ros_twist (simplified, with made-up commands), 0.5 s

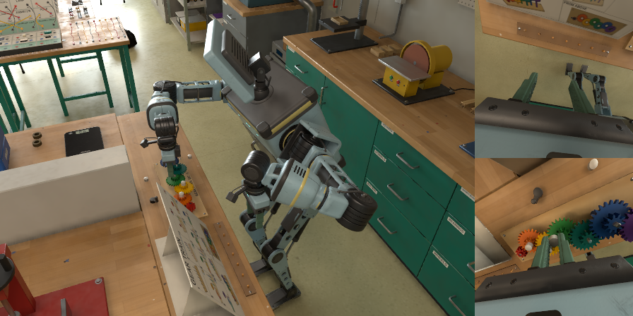R 486 -33 124, 2 0 -100, -27 -96 -1, 17. L 343 387 195, 0 0 -100, -9 -100 0, 60. Base. Camera 777 1168 1131, -34 -71 -62, -90 44 -1

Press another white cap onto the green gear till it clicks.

right_twist: {linear: {x: -0.035, y: -0.026, z: 0.003}, angular: {x: 0.00, y: 0.00, z: 0.27}}
right_gripper: {position: 0.008}
left_twist: {linear: {x: 0.000, y: 0.000, z: 0.000}, angular: {x: 0.00, y: 0.00, z: 0.00}}
left_gripper: {position: 0.060}
cmd_vel: {linear: {x: 0.000, y: 0.000}, angular: {z: 0.000}}
